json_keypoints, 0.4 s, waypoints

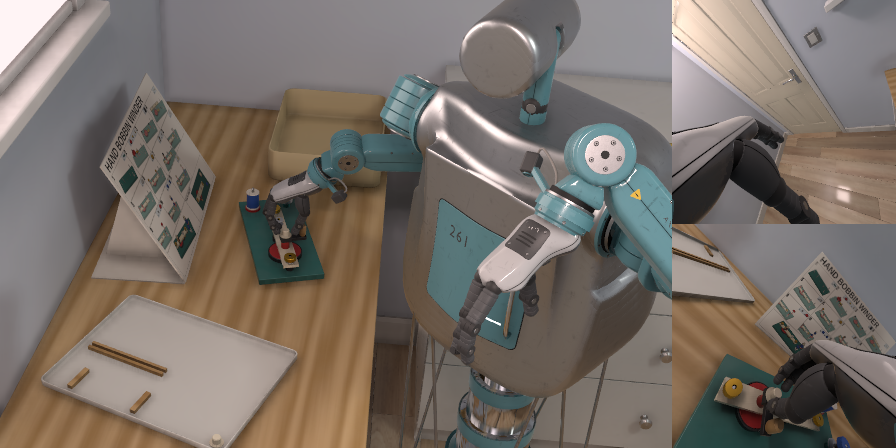R 102 -523 84, 1 -7 -100, 67 -74 6, 20, tips 14 29 125, 24 64 125, 6 64 125. L 426 266 504, 0 0 -100, -100 0 0, 96, tips 15 12 123, 21 -106 124, 4 -106 125. Base. Camera 1133 766 1188, -56 -62 -55, -76 65 5
{"right": {"points": [100.7, -514.9, 203.7, 89.2, -508.6, 82.8, 115.7, -537.8, 85.2], "thumb": [14.4, 29.2, 124.6], "index": [23.8, 63.8, 125.3], "middle": [6.3, 63.7, 125.4]}, "left": {"points": [425.8, 266.6, 623.6, 367.7, 266.5, 503.6, 483.7, 266.5, 503.5], "thumb": [15.2, 12.0, 123.1], "index": [21.2, -105.7, 124.2], "middle": [4.1, -106.2, 125.3]}, "base": [0.0, 0.0, 0.000]}

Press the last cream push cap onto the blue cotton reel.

{"right": {"points": [102.7, -513.1, 213.9, 90.9, -506.4, 93.0, 117.9, -536.2, 95.4], "thumb": [14.5, 28.5, 124.6], "index": [23.8, 64.7, 125.3], "middle": [6.3, 64.2, 125.4]}, "left": {"points": [426.2, 266.5, 623.4, 368.1, 266.4, 503.5, 484.1, 266.5, 503.4]}, "base": [0.0, 0.0, 0.001]}
